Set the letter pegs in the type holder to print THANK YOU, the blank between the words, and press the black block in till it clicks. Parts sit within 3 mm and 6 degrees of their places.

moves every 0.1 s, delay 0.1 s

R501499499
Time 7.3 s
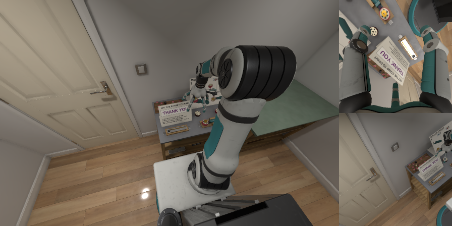C554 R543651382500600500403500476158t500410647i585472647m553573647r447573647l415472647e538537295

B504500500
B514500500
B524500500
B528500500
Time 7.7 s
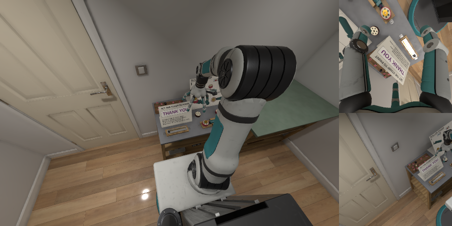C553 R543651383500600500403500476158t500410647i585472647m553573647r447573647l415472647e538537295

B522500500
B511500500
hold
hold
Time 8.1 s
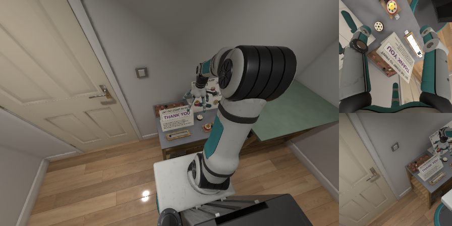C554 R543652382500600499403500476158t500410647i585472647m553573647r447573647l415472647e538536293

hold
hold
hold
hold
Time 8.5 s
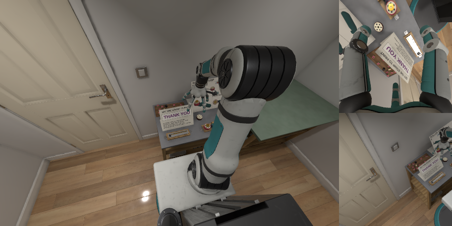C554 R543652382500600500403500476158t500410647i585472647m553573647r447573647l415472647e538537295

hold
hold
Ri505499498l495499498
Ri513496493l487496493
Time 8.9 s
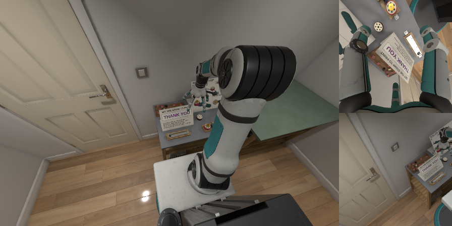C553 R543651382500600500403500476158t500410647i586472647m553573647r447573647l414472647e538537295

Ri519494489l481494489
Ri518494488l482494488
Ri513496491l487496491
Ri509497493l491497493
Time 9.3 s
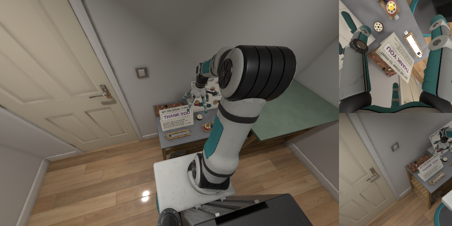C554 R543651382500600500403500476158t500410647i604466636m553573647r447573647l396466636e538537295

Ri506498495l494498495
Ri505498496l495498496
R500499500t500502500m499499500r501499500
R497499503500502500500t500505500m497496500r503496500
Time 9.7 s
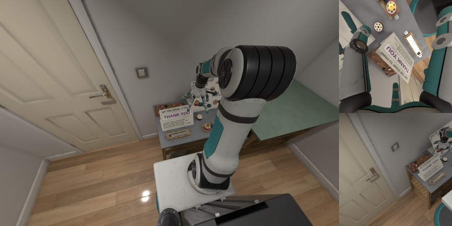C553 R543651382500600500403500476158t500410647i612464630m553573647r447573647l388464630e538537295

R493500507500505500500t500508500m495493500r505493500
R486500514500510500500t500510500m494492500r506492500
R479500523500515500500t500510500m494491500r506491500
R471500532500520500500t500508500m494491500r506491500
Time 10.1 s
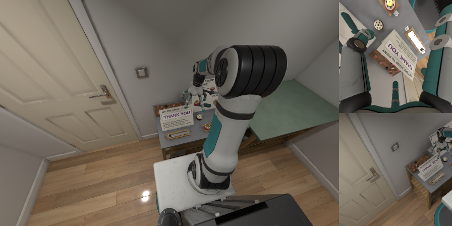C553 R539651386500600500401500484147t500418647i613463629m548566647r452566647l387463629e537538298

R465501539501524500500t500506500m494491500r506491500
R460501543501527501500t500505500m494491500r506491500
R458500544501528501500t500506500m493491500r507491500
R459500544501527500500t500507500m493491500r507491500
